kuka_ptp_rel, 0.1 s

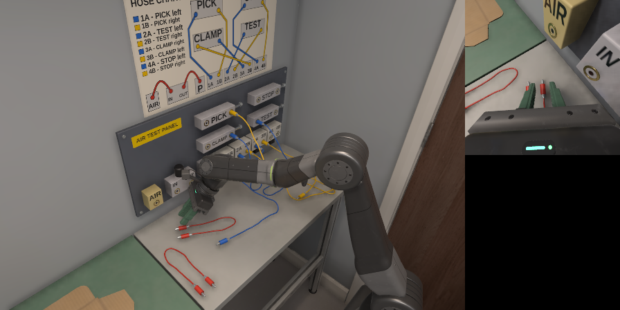R joints -18 36 67 33 52 -58, 662 242 54, 30 55 -78, 88 -48 -1, 28. Torso joints 219. Base. Camera 33 640 804, 58 -58 -57, -70 -71 0

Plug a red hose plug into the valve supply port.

PTP_REL {A1 -0.23, A2 0.11, A3 0.48, A4 -0.28, A5 -0.80, A6 -0.17}
